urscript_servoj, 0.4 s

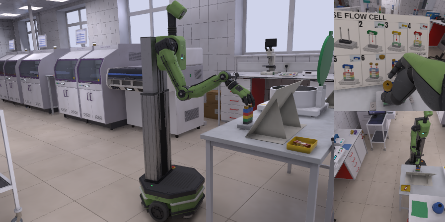R joints 22 6 96 -73 49, 638 -191 134, 31 36 -88, 77 -64 1, 25, tips 15 19 124, 15 75 125, 7 43 71, -10 39 64. Torso joints 745. Base. Camera 925 -1802 456, -45 87 -22, 89 46 -4
servoj([0.3903, 0.1035, 1.6831, -1.2792, 0.8564])
rq_move(189)
set_thumb([0.015, 0.019, 0.124])
set_index([0.015, 0.075, 0.125])
set_middle([0.007, 0.043, 0.071])
set_ring([-0.010, 0.039, 0.064])
set_torso([0.745])
set_base([0.000, 0.000, 0.0000])

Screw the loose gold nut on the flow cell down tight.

servoj([0.4704, 0.0882, 1.6533, -1.3871, 0.5568])
rq_move(132)
set_thumb([0.015, 0.004, 0.125])
set_index([0.015, 0.089, 0.125])
set_middle([0.007, 0.044, 0.074])
set_ring([-0.010, 0.040, 0.066])
set_base([0.000, 0.000, -0.0004])
